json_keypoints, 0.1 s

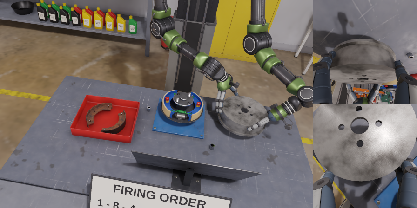R 360 230 943, 27 38 -88, 77 -64 -4, 126, tips 0 -79 144, 12 82 143, -12 74 146. L 467 361 952, -29 -39 -87, 76 -65 4, 126, tips 0 79 144, 12 -74 146, -12 -84 142. Base. Camera 1408 -45 1821, -74 -6 -67, -15 99 7
{"right": {"points": [327.5, 184.2, 1049.6, 304.1, 276.4, 946.2, 416.2, 182.8, 940.6], "thumb": [0.0, -78.7, 143.9], "index": [11.5, 82.1, 142.9], "middle": [-11.5, 74.2, 146.4]}, "left": {"points": [501.9, 408.1, 1056.3, 522.7, 313.4, 954.6, 411.8, 408.3, 948.5], "thumb": [0.0, 78.6, 143.9], "index": [11.5, -74.1, 146.5], "middle": [-11.5, -83.6, 142.2]}, "base": [0.0, 0.0, 0.000]}

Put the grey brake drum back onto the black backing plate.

{"right": {"points": [339.1, 187.6, 1097.8, 319.7, 282.1, 996.1, 429.6, 188.0, 990.8], "thumb": [0.0, -42.1, 152.9], "index": [11.5, 28.0, 152.9], "middle": [-11.5, 73.6, 146.0]}, "left": {"points": [495.4, 391.9, 1090.1, 513.4, 295.7, 989.5, 403.6, 391.3, 983.9], "thumb": [0.0, 42.3, 152.8], "index": [11.5, -74.2, 146.3], "middle": [-11.5, -28.3, 152.3]}}
